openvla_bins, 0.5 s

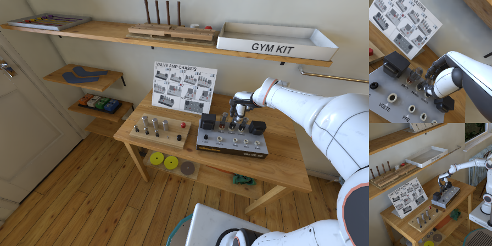R 266 -32 734, 0 65 76, 4 -76 65, 20, tips 22 45 176, 34 85 178, 8 87 177, -14 61 79, -31 59 72. Base. Head 19 47. Camera 680, 0 -68 -73

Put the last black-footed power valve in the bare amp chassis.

128 141 140 128 128 128 9 128 132 126 127 127 128 128 125 127 128 128 128 128 128 128 128 128 128 128 128
